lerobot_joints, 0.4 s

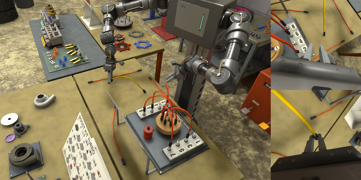R joints 73 45 -97 95 -49 -17 9, 575 -270 991, 30 22 -93, 77 52 38, 15. L joints 68 23 -117 137 -29 -65 105, 318 26 1019, 34 -52 -78, -84 -54 0, 24. Torso joints 932. Base. Camera 1221 587 1876, -53 -51 -68, -70 71 2
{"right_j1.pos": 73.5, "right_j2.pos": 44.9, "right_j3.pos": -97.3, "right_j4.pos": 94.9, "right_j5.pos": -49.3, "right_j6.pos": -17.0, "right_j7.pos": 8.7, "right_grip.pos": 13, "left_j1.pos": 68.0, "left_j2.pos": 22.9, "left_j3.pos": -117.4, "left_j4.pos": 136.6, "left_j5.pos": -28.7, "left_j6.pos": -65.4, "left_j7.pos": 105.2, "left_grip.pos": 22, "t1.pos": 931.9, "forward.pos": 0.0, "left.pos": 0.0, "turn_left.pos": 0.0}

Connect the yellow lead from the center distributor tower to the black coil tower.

{"right_j1.pos": 78.9, "right_j2.pos": 47.0, "right_j3.pos": -90.4, "right_j4.pos": 90.2, "right_j5.pos": -60.6, "right_j6.pos": 6.8, "right_j7.pos": 25.7, "right_grip.pos": 0, "left_j1.pos": 77.7, "left_j2.pos": 17.1, "left_j3.pos": -117.7, "left_j4.pos": 126.5, "left_j5.pos": -31.0, "left_j6.pos": -50.6, "left_j7.pos": 112.4, "left_grip.pos": 76, "t1.pos": 931.3, "forward.pos": -0.1, "left.pos": 0.0, "turn_left.pos": 0.0}
